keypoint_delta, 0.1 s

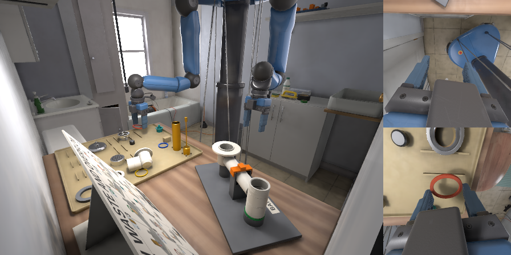R -276 357 891, -5 100 6, -81 -8 58, 62. L 261 298 710, -6 99 -10, -54 5 84, 70. Base. Camera 1268, 0 39 92, 100 1 0

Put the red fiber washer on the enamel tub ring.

R528462483475498488495499483 L501500500 B500500500
